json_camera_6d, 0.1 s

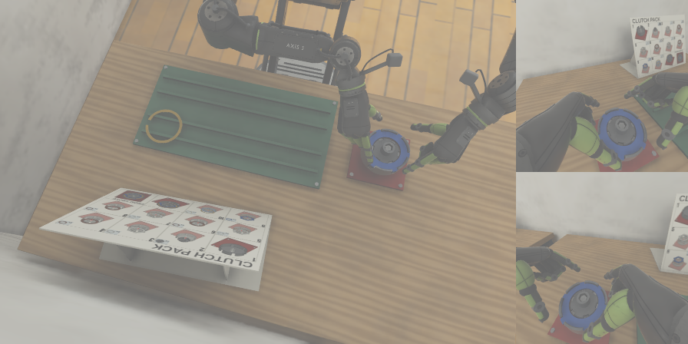R 286 -82 832, 59 41 70, -29 91 -29, 72, tips 15 -12 123, 15 106 124, 6 44 74, -10 40 66, -21 39 60. L 372 -57 822, -51 10 86, 30 -91 28, 73, tips 15 13 123, 15 -106 123, 6 -43 74, -10 -40 65, -22 -39 59. Base. Camera 881, -3 -30 -95
{"right": {"position": [0.286, -0.082, 0.832], "rotation": [0.751, 0.033, -0.659, -0.292, 0.913, -0.286], "gripper": 0.072, "thumb": [0.015, -0.012, 0.123], "index": [0.015, 0.106, 0.124], "middle": [0.006, 0.044, 0.074], "ring": [-0.010, 0.040, 0.066], "little": [-0.021, 0.039, 0.060]}, "left": {"position": [0.372, -0.057, 0.822], "rotation": [-0.808, -0.402, -0.431, 0.303, -0.911, 0.280], "gripper": 0.073, "thumb": [0.015, 0.013, 0.123], "index": [0.015, -0.106, 0.123], "middle": [0.006, -0.043, 0.074], "ring": [-0.010, -0.040, 0.065], "little": [-0.022, -0.039, 0.059]}, "base": [0.000, 0.000, 0.000]}

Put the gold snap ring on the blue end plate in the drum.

{"right": {"position": [0.274, -0.085, 0.833], "rotation": [0.751, 0.035, -0.660, -0.294, 0.912, -0.285], "gripper": 0.071, "thumb": [0.015, -0.011, 0.123], "index": [0.015, 0.105, 0.124], "middle": [0.006, 0.044, 0.074], "ring": [-0.010, 0.040, 0.066], "little": [-0.021, 0.039, 0.059]}, "left": {"position": [0.359, -0.059, 0.823], "rotation": [-0.808, -0.402, -0.431, 0.303, -0.911, 0.280], "gripper": 0.071, "thumb": [0.015, 0.011, 0.124], "index": [0.016, -0.104, 0.124], "middle": [0.006, -0.043, 0.074], "ring": [-0.010, -0.040, 0.065], "little": [-0.021, -0.040, 0.059]}, "base": [0.000, 0.000, 0.000]}
